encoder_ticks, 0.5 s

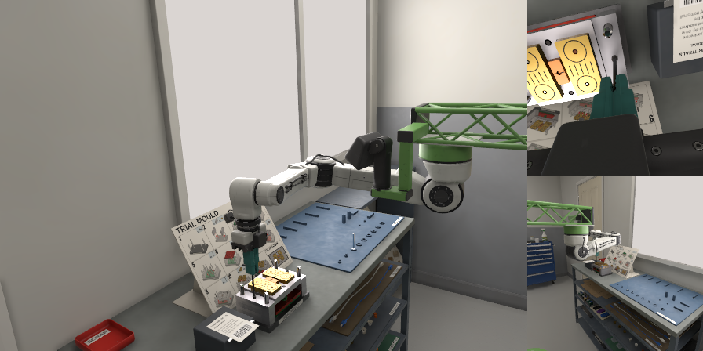R joints -9 96 -86 92 97 -94 -76, 718 440 172, 0 0 -100, 3 100 0, 4. Torso joints 386. Base. Camera 59 1229 717, 58 -77 -26, -81 -59 -6
1941,3144,1071,3097,3148,982,1178,4,386,0,0,2048

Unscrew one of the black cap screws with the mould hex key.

1939,3124,1090,3096,3130,961,401,0,386,0,0,2048
